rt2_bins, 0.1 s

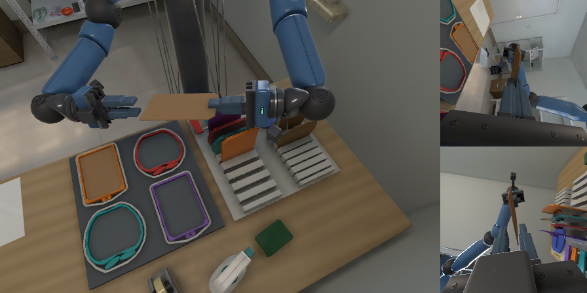R 496 -244 297, 35 93 11, 34 -1 -94, 20. L 567 -59 318, -35 -93 -12, -34 1 94, 1. Base. Camera 901 -142 741, -47 14 -87, 29 96 0

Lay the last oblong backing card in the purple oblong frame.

0 130 134 129 128 128 128 200 128 128 128 128 128 128 255 128 128 128
